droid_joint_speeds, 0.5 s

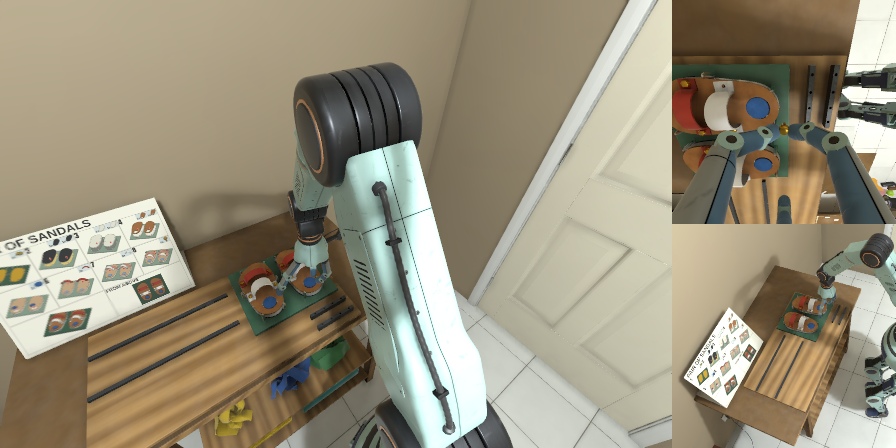R joints 29 22 115 6 37 -164, 367 -208 124, -1 0 -100, -65 76 1, 70, tips 0 -13 146, 12 7 147, -88 51 135. Torso joints 278. Base. Camera 23 142 737, 46 -61 -65, -80 -60 0

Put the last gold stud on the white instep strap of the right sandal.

[0.08, 0.46, -0.66, -0.02, 0.20, -0.07, 0.53, 0.000, 0.000, 0.000, 0.000, 0.000, 0.000, 0.000, 0.000, 0.000, 0.000, 0.000, 0.000, 0.000]
